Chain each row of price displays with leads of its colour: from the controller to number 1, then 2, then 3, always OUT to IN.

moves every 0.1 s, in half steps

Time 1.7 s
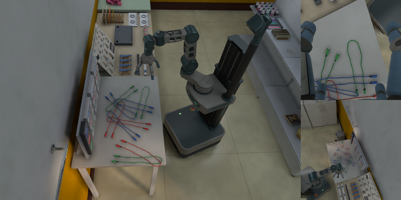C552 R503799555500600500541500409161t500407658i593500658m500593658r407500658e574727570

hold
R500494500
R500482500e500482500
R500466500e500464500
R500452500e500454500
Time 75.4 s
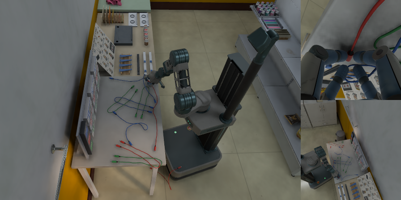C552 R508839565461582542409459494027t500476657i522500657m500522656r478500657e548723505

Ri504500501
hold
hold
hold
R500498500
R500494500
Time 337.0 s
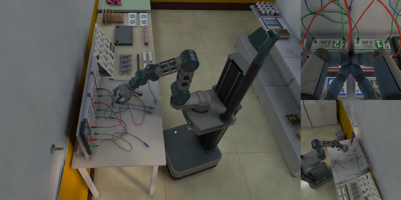C552 R451790472439579497448457426003t500486656i514500656m500508653r491500654e558707482

R430570463500500498500
R429564468498498498500
R429558477
R436550484498498500500
R446542486
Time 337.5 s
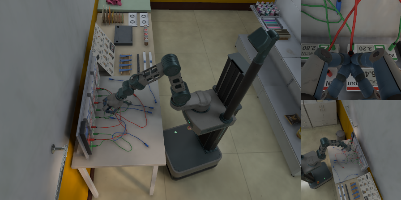C552 R434806466442581496448459425003t500486656i514500656m500508653r491500654e533711477

R459528491498498502500
R473518494
R486508499500498500500t500524484i464500472m500470476r531500475
Rt500519488i471500479m500477483r524500482
Rt500514492i478500486m500484489r517500489
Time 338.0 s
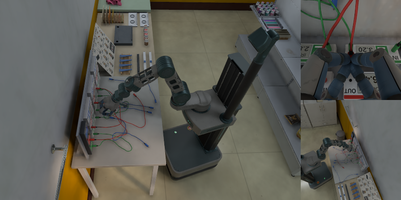C552 R430810465442581495449459425003t500486656i514500656m500508653r491500654e526715476

R500498500t500511494i482500490m500488493r513500492
hold
R494492499
R486478499498500498500
R476466499499500496500
R468460497499500494500
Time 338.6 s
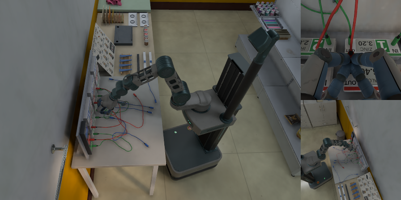C552 R427806464443582495448459425004t500486656i514500656m500509654r490500654e525715476

R468468497501500494500
R474484498
R482494498500500502500
R488496499498500510500
R494496501499500516500
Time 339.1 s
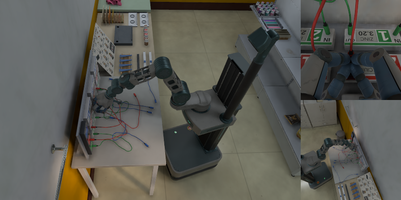C552 R421801464442581495448458425004t500486656i514500656m500509654r490500654e522716476

R498494502500500520500
R494494499498500518500t500513493i480500488m500485490r516500490
R488494499497500512500t500516491i475500484m500481487r520500487
R484496501491500504500t500519489i472500480m500477483r524500483
R487498503481500502500t500522486i468500476m500473480r527500479
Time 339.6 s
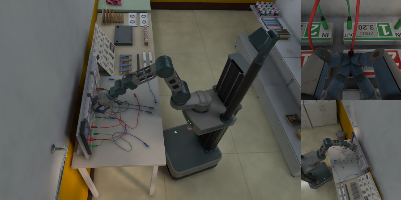C552 R420800464435575493452452426004t500485656i514500656m500508653r491500654e524715477

R489498506477500501500t500524484i465500472m500470476r530500475
R489498506477500501500t500527481i462500468m500468472r533500471
R489498502489500502500r533500472
R490498498509500504500
R493496492526500504500m500468473
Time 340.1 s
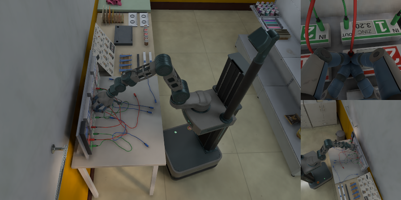C552 R419800464435575487452447430003t500486656i514500656m500507653r491500653e523716481

R494496491534500503500
R493496492530500504500
R493494494520500504500
R492494498505500503500
R492494500491500502500
